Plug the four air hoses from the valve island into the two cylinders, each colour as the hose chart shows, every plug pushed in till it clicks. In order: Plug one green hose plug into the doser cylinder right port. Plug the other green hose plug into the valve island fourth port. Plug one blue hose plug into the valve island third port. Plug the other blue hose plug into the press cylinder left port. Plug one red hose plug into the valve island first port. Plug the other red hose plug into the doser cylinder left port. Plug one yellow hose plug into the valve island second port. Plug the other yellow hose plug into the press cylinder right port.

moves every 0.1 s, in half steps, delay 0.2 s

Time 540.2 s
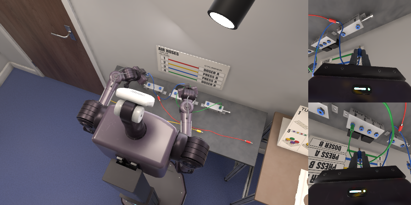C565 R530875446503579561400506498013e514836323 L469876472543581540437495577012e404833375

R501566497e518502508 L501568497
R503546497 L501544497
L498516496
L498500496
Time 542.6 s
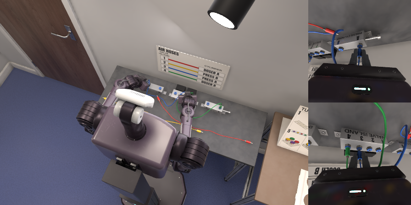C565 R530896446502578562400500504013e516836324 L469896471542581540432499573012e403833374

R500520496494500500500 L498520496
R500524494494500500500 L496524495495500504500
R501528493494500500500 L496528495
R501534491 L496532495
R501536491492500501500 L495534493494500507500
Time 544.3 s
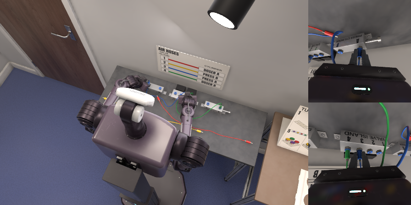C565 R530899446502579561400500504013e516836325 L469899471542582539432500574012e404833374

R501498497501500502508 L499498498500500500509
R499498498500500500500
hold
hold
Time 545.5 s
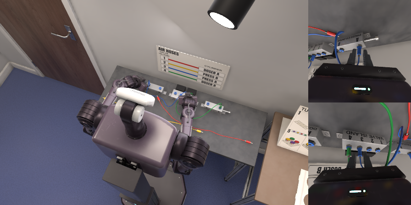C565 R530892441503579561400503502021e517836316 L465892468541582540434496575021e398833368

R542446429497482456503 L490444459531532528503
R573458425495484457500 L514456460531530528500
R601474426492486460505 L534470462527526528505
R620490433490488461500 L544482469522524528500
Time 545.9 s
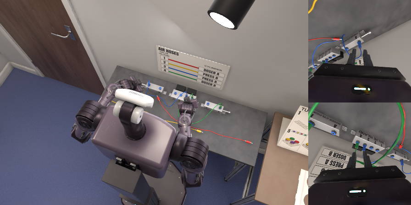C565 R536879427519576562406532489021e533834301 L460880459536580549455469583021e384827363

R627502441489490463503 L544492475522522528505
R626512444484492461500 L544498480524522531500
R621516442477492455503e563468480 L544498482524524538503
R614520440473492455500 L541498483522524543500
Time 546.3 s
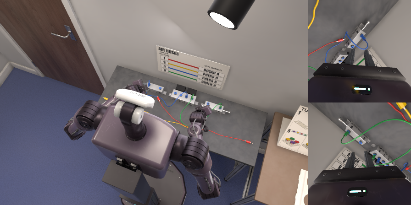C565 R563878413535573559420556478029e549827291 L470877453528577557480447582028e380824373

R608522441467492457500 L535500481521524545500e544490597
R599522442461494458500 L534500482518524549500
R590524441457496459500 L534502482515524552500
R581526445453498465500 L528506484511522554500
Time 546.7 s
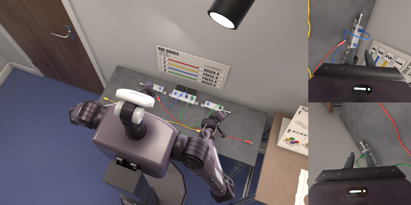C565 R587883400556570545444572458032e562820291 L478877449514574566515433573031e388821394

R574528448450498469500 L521512489509522553500
R562528451448500474500 L516522491504520552500
R552528453444502480500 L511534491501518554500
R545528456442504485500 L505544491497516555500
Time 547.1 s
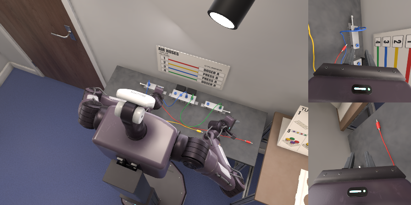C565 R605889388573565522464564432032e570818299 L484879447497571571552441561031e406815411

R539528458442504491500 L502552495492516553500
R532528461443504498500 L500558496488514550500
R522526463444506501500 L498558496487512548500
R513522469454506504500 L497552497486512540500
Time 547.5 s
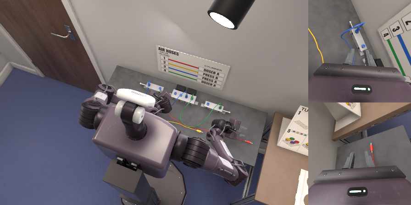C565 R615896379579561493467532411032e572818311 L486889447477567570579470554031e420819409

R508518477464506506500 L497542497487508531500
R503508486478504505500 L497524497492504516500
hold
hold
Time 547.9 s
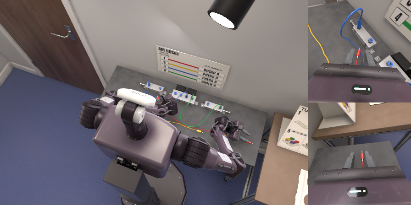C565 R619901373576558470463501407032e570820318 L486900446462565566587499550031e428822403

R496498500
L498498501500500500500
R499502498500500500494 L496506506500504500490
R505510496 L491520515500510500500
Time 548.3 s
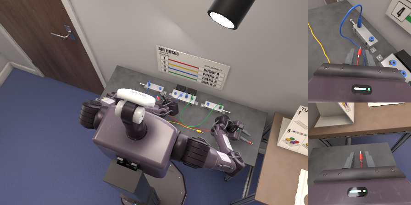C565 R619901373576557469463500407032e570820318 L486900446462565566587500550031e428823403

R507516495 L486532519500514500500
R506516493 L489534515500514500500
R506514493502500499500 L492530508499510498500
R504514494 L496524502
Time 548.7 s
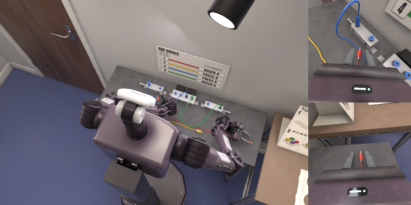C565 R620904372576557469462500407031e569822319 L484906450467565568590500543023e427823402

R504514494 L492516497500498500500
R502514495 L485506489500492500500
R501512497 L475500482500488500500
R497510499 L470498480500486500500
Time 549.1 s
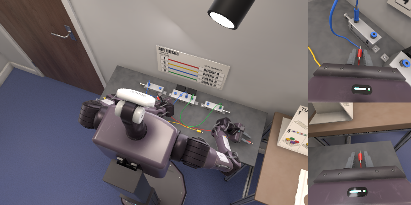C565 R622908371576557469462500407026e567823319 L483911450468565569591501542021e427824400

R496506500 L476498484500488500500
hold
hold
hold
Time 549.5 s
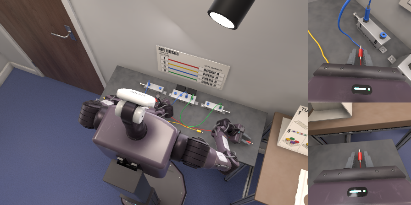C565 R622910371576557469462500407026e565824321 L478910446462566565587500549021e426825400

R499498498
R499498498500502500500
L493500499
hold
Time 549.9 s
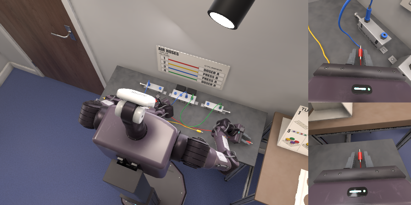C565 R622910371576558469462500407026e565824321 L479910446462565565587501550021e426825400

hold
hold
hold
L502496488501494497504
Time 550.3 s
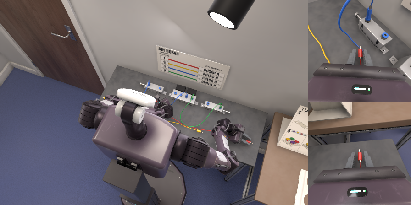C565 R622910371576558469462500408026e565824321 L478911446462565565587501550021e425825400

L507496475501488497500
L508498473
L503502477
L501506487
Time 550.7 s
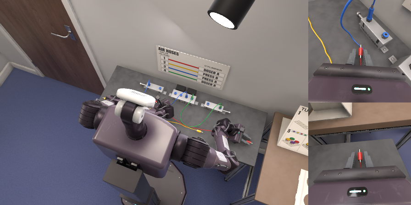C565 R622910371576558469462500408026e565824321 L479910443460566564584499554025e428825399

L500508496
L501506508
L503502518
L498500520
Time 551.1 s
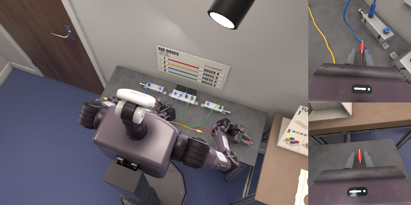C565 R622910371576558469462500408026e565824321 L480912441459566564584500554025e429826397

L492498518
L488498518
L488498513
L492498506
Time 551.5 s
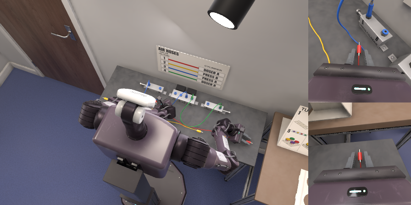C565 R622910371575558469462500408026e565824321 L480912446459566564584500554025e429826398

hold
hold
hold
hold
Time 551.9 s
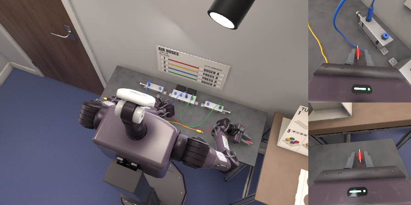C565 R622910371576558469462500408026e565824321 L479912447459566564584500554025e428825398

hold
R497504499500498500500 L496502495500496500500
R496510500500498500474 L493504494500492500474
R496508500 L495502493500494500500
